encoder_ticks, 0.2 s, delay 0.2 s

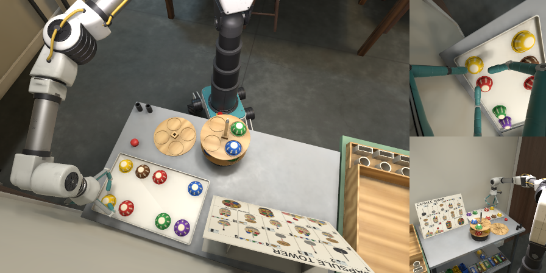R joints 65 63 -81 42 -87 73 68, 536 -637 46, 0 1 -100, 1 100 1, 50, tips 0 -31 170, 27 16 170, -27 16 170. Torso joints 419. Base. Camera 764 -328 879, -40 10 -91, 27 96 -1
2790,2768,1131,2522,1056,2874,2817,50,0,-31,170,27,16,170,-27,16,170,419,0,0,2048

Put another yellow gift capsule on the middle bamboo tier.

2774,2750,1134,2475,1063,2855,2810,49,0,-31,171,27,16,170,-28,16,170,419,0,0,2048
